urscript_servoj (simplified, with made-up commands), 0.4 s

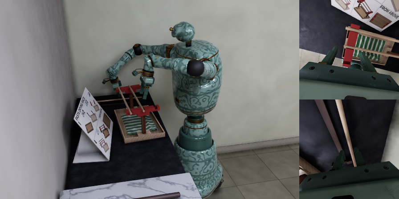R joints 97 58 -116 82 121 -91 -117, 462 -433 70, -21 -7 -98, -21 -97 12, 30. L joints 127 46 -107 115 126 -92 -93, 476 184 312, 24 -6 -97, -13 -99 3, 68. Torso joints 317. Base. Camera 1024 1697 1002, -33 -85 -41, -93 38 -3
right: servoj([1.6885, 1.0178, -2.0166, 1.4375, 2.1098, -1.5880, -2.0451])
right: rq_move(186)
left: servoj([2.2099, 0.8034, -1.8603, 2.0031, 2.2028, -1.6128, -1.6188])
left: rq_move(96)
set_torso([0.317])
set_base([0.000, 0.000, 0.0000])

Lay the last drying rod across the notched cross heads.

right: servoj([1.6123, 1.0155, -2.0082, 1.4108, 2.0556, -1.5104, -2.0874])
set_base([0.000, 0.000, 0.0002])
